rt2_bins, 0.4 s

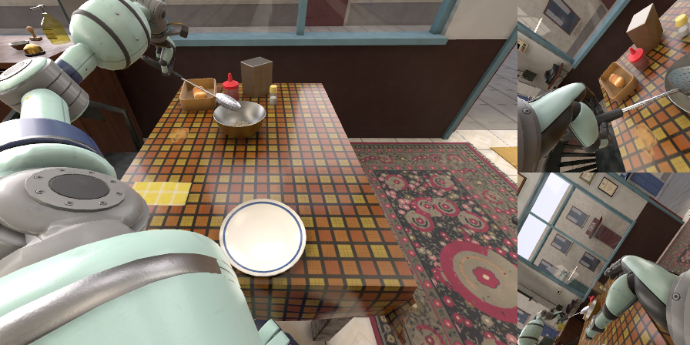R 478 -96 980, -20 98 10, 98 20 5, 96, tips 15 -12 123, 21 106 124, 4 106 125, -13 107 122. L 411 807 989, -19 14 -97, -64 -77 1, 7, tips 18 -31 106, 18 -62 107, 6 -45 62, -10 -43 56. Camera 104 60 1258, 50 52 -69, 72 -70 -1

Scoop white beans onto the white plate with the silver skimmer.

0 128 128 128 128 128 128 0 128 128 128 128 128 128 128 128 128 128 128 128 137 121 136 165 170 132 255 128 128 128 128 128 128 128 128 128 128 128 128
